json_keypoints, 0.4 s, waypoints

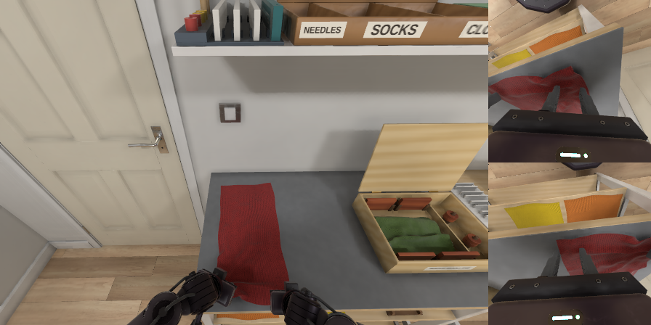R 326 -126 832, 42 -1 -91, 1 100 0, 38. L 358 64 833, 38 -18 -91, 43 90 0, 38. Base. Head 0 42. Camera 137 0 1548, 74 0 -67, 0 -100 0
{"right": {"points": [276.3, -125.8, 941.3, 326.0, -155.2, 832.3, 326.9, -97.5, 832.3]}, "left": {"points": [313.1, 85.3, 941.8, 370.8, 90.0, 832.7, 346.1, 37.7, 832.8]}, "base": [0.0, 0.0, 0.000], "head": [-0.001, 0.734]}

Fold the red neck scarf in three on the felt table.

{"right": {"points": [274.2, -125.7, 959.2, 327.5, -155.1, 851.8, 328.3, -97.4, 851.9]}, "left": {"points": [293.1, 75.3, 959.1, 351.9, 93.5, 852.1, 341.5, 36.6, 852.3]}, "base": [0.0, 0.2, 0.000]}
